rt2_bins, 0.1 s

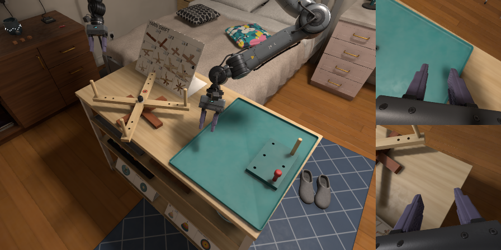R 386 -362 186, 49 37 -79, 60 -80 0, 56. L 418 393 130, 58 22 -78, 36 -93 1, 38. Base. Camera 948 739 825, -52 -44 -74, -64 76 0

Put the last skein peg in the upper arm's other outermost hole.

0 128 128 128 128 128 128 102 116 143 127 128 128 142 153 128 128 128
